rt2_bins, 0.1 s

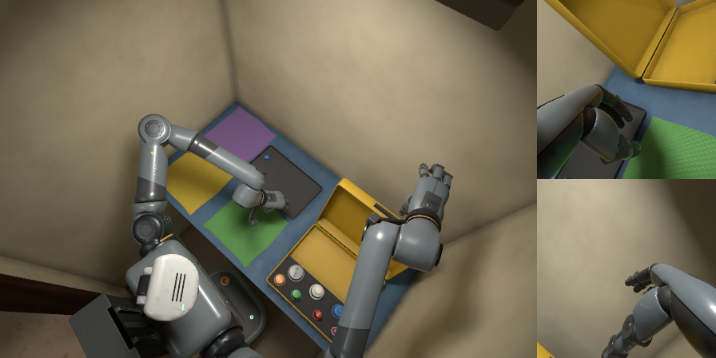R 648 -205 565, 44 16 -88, 83 29 47, 96, tips 17 -13 122, 29 106 123, 6 107 125, -18 107 121. L 466 91 99, 0 4 -100, -91 42 2, 32, tips 17 -23 124, 26 -71 124, 6 -71 125, -13 -40 67. Camera 189 -209 1261, 27 33 -91, 77 -63 0

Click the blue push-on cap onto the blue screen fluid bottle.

0 128 128 128 128 128 128 0 128 128 128 128 128 128 128 128 128 128 128 128 136 141 126 129 129 135 171 128 128 128 128 128 128 128 128 128 128 128 128
